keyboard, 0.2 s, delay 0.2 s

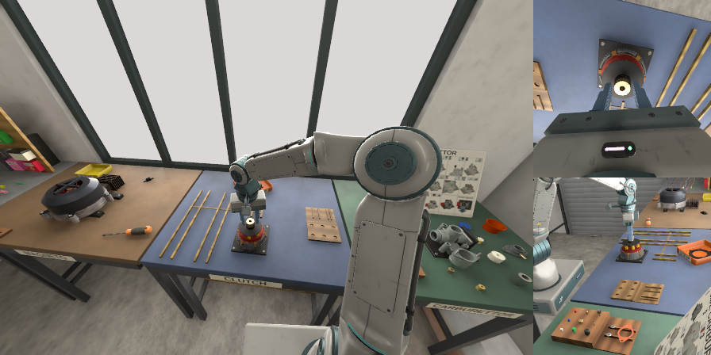R -59 509 423, 1 100 1, -99 1 -14, 37. Base. Camera 618, 0 60 80, 100 0 0

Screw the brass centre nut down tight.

> e18 x16
